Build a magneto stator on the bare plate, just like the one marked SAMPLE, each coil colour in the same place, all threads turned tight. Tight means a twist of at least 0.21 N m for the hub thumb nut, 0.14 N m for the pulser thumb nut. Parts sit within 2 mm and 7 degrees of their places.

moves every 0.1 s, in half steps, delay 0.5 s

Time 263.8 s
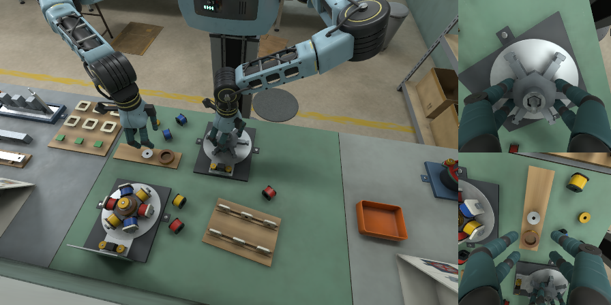C559 R440634347500600500501500600048t519468631i519532631m481532631r481468631e394567407 L499652356500600499564500577060t519538631i519462631m481461631r481538631e569567366

Lt500504500i500496500m500496500r500504500
Lt500506500i500495500m500495500r500506500
hold
Lt500502500i500498500m500498500r500503500
hold
R510508500 L503482504
R527524492 L502454502e507472503
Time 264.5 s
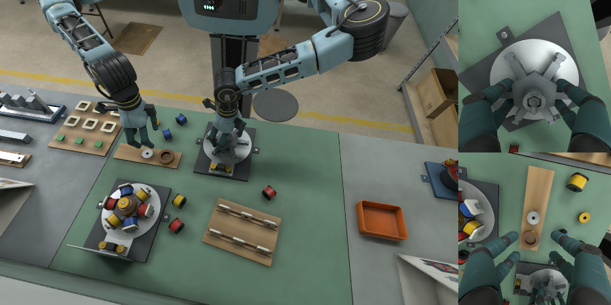C559 R440634347500600500501500600048t519468631i519532631m481532631r481468631e394567407 L499652357500600499564500577067t519541631i519458631m481458631r481541631e569567366

R542546487 L508426500500506500500
R550568484 L522410498500516500500
R544574487 L548414494500538500500t500488500i500511500m500511500r500489500
R531568492500502500500 L581426487500566500500
R516548499 L609442484500592500500t500489500i500511500m500511500r500489500
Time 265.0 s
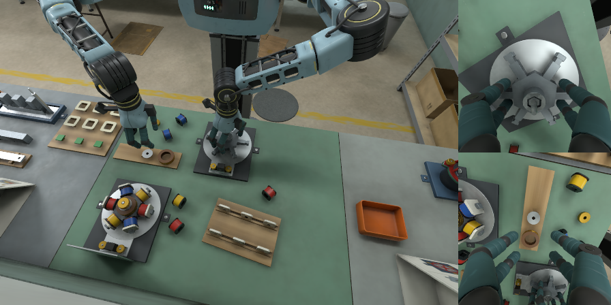C559 R440635347500600500501500600048t519468631i519532631m481532631r481468631e395567406 L499651357500600499564500576073t519544631i519455631m481455631r481544631e569566366

R506526501 L623456483502606500500i500511500m500511500r500489500e612492550
L630468486502612498500t500495500i500505500m500505500r500495500e608498557
L630480488502614498500t500495500i500505500m500505500r500495500e601506563
L627492490502612498500t500495499i500507498m500507498r500493498e593514567
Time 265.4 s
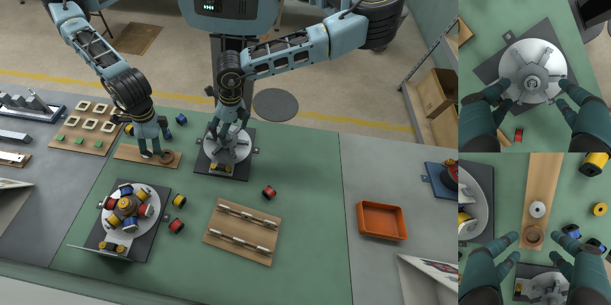C559 R448645344500600500501500600048t519468631i519532631m481532631r481468631e401573401 L503638356500600499573501568062t519538631i519460632m481460631r481540631e578559369

L621504493502606498500t500499499i500502499m500502499r500498499e583522567
L604516497500590498500m500501500e565520560
L578528500500566498500t500501501r500501501
L547528502499542496500t500500501
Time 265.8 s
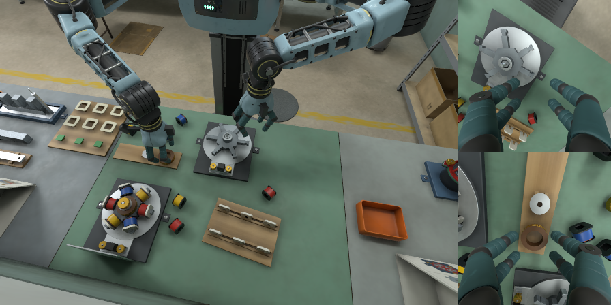C559 R449650344500600500502500600048t519468631i519532631m481532631r481468631e402574401 L523630353499600499599501516043t519530631i519470632m481470631r481530631e597558378

L523518501
hold
hold
L498500502500500500500
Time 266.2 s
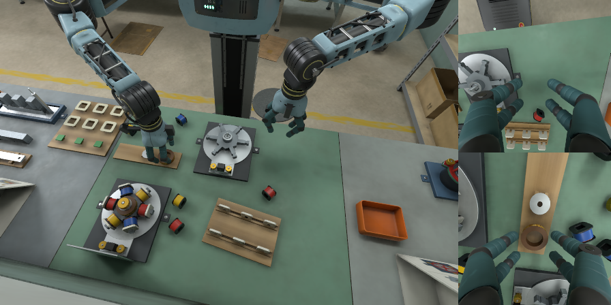C559 R449650344500600500502500600048t519468631i519532631m481532631r481468631e402575401 L542631351499600500591501460038t519527630i519473631m481473631r481527630e609562389

hold
R500500502
R498510502
R498522502500498500500
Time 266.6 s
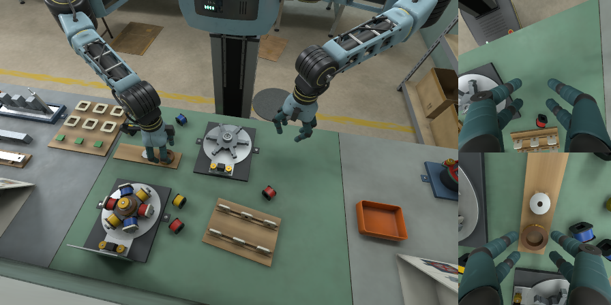C559 R449650344500600500502500600048t519468631i519532631m481532631r481468631e402575401 L546634351500600500585500448038t519527631i519473631m481473631r481527631e610563390

R496532503
R498532502
R498526500
R498516502
R498510502
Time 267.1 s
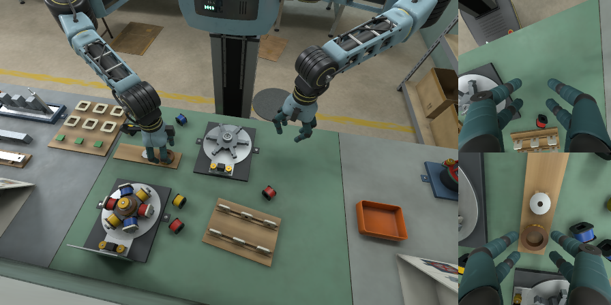C559 R449652344500600500502500600048t519468631i519532631m481532631r481468631e402575401 L546634351500600500585500448038t519527631i519473631m481473631r481527631e610563390

hold
hold
hold
Rt500512500i500488500m500488500r500512500
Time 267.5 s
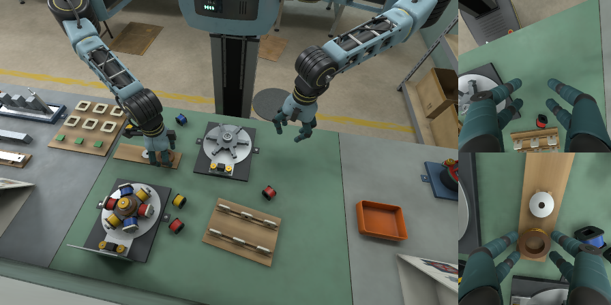C559 R449656344500600500501500600048t519468631i519532631m481532631r481468631e403578400 L546634351500600500585500448038t519527631i519473631m481473631r481527631e610563390

Rt500503499i500495499m500496499r500505499
Rt500507499i500489498m500489498r500511498
Rt500505500i500500499m500495500r500500499
Rt500504501m500500501r500499500
Rt500501500i500495499m500497500r500505499
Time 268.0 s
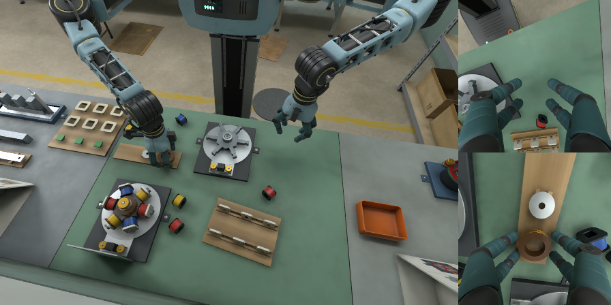C559 R449657344500600500501500600048t519468631i519532631m481532631r481468631e403578400 L546634351500600500585500448038t519527631i519473631m481473631r481527631e610563390

Rt500504498i500486497m500490497r500512497
Rt500507497i500482495m500485495r500515496
Ri500484496
Rt500508498r500515496
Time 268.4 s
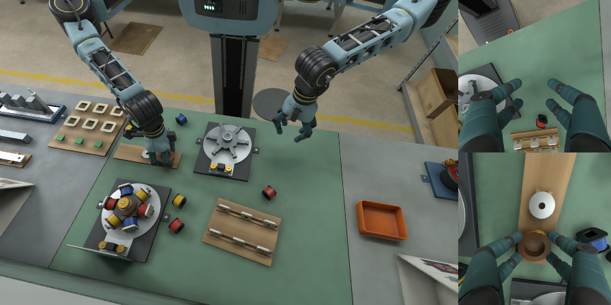C559 R449657344500600500501500600035t519476631i519527631m481525631r481473631e403578400 L546634351500600500585500448038t519527631i519473631m481473631r481527631e610563390

hold
Rm500487496
Rr500516496
Ri500484496m500486496
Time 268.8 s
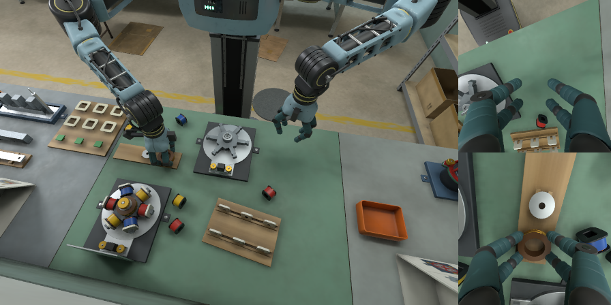C559 R449657344500600500501500600033t519476630i519525631m481523630r481474631e403578400 L546634351500600500585500448038t519527631i519473631m481473631r481527631e610563390

R500494502t500509498r500517496
R509474504500498500500
R522446508500496500500e503472495
R552420516500490500500e510460490
R581404524500484500500e525456481
R606404531500478500500e538460474
R621408534500476500500e555460468
R632420538500474500500
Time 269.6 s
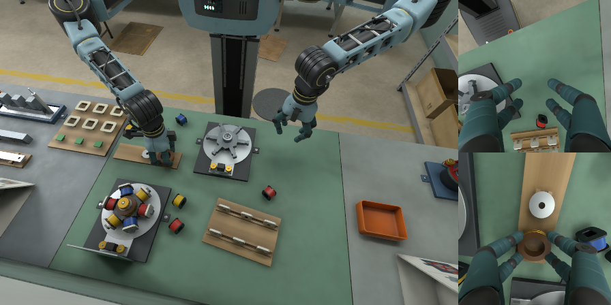C559 R449655344500600500501500600032t519477630i519525631m481523630r481474631e403577400 L546634351500600500585500448038t519527631i519473631m481473631r481527631e610563390

R637432539500472500500
R639456541500472500500
R635486540500472500500
R611528532500478500500e587518474
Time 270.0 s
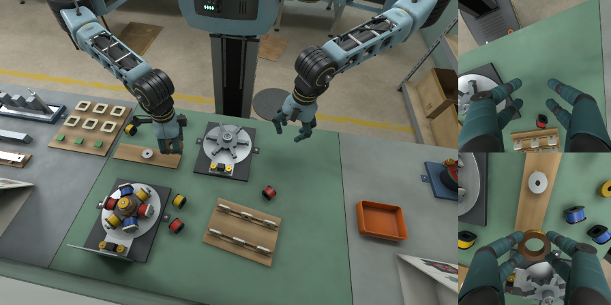C559 R463640347500600500492500600032t519477630i519525631m481523630r481475631e408569397 L546634351500600500585500448038t519527631i519473631m481473631r481527631e610563390

R578564523500484498500e566530482 Le500502498
R542574514500492498500
R516568509500496498500
R501542504 L498498502
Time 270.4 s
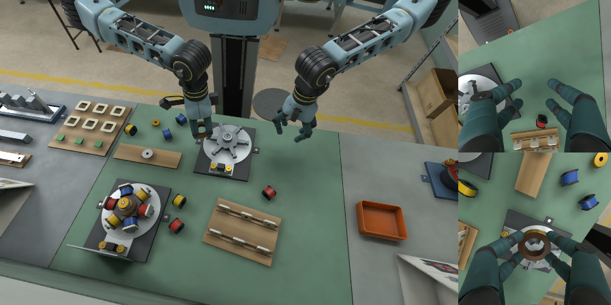C559 R485630353499600499476500597032t519477630i519525631m481523630r481475631e422566391 L546634351500600500585500448038t519527631i519473631m481473631r481527631e610563390

hold
R498506502
hold
R498500502
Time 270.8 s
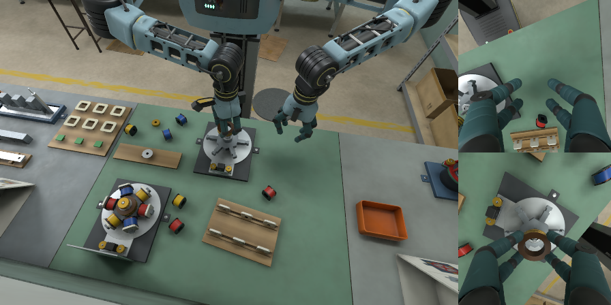C559 R499639356499600500468500595032t519477630i519525631m481523630r481475631e431571389 L546634351500600500585500448038t519527631i519473631m481473631r481527631e610563390

Ri501483495m501485495r501516495
hold
hold
hold
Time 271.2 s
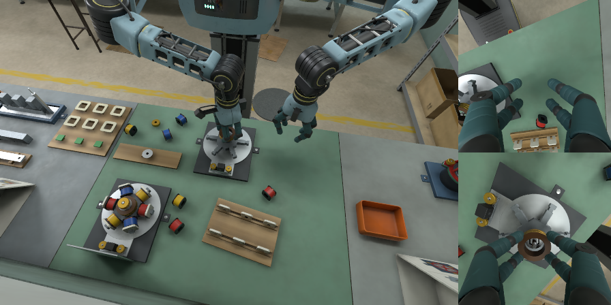C559 R499643357499600500467500594032t519477630i519525631m481523630r481475631e431572389 L546634351500600500585500448038t519527631i519473631m481473631r481527631e610563390

R496498503
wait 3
R500502502i501483495m501486496r501515496
R500506502
R500512502
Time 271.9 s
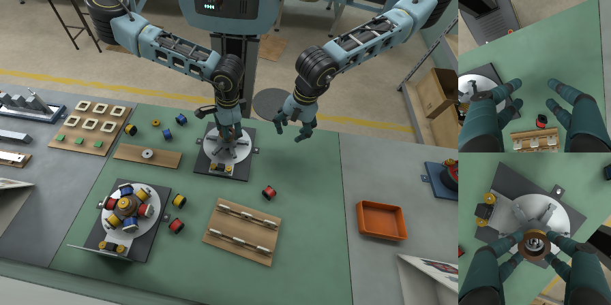C559 R498643357499600500467500595032t519477630i519525631m481522630r481475631e431572389 L547634351500600500585500448038t519527631i519473631m481473631r481527631e610563390

R500514502
R500512502t499508497i501483495m501486495r501515495
Ri501483495m501486495r501515495
Ri501483495m501486496r501515496
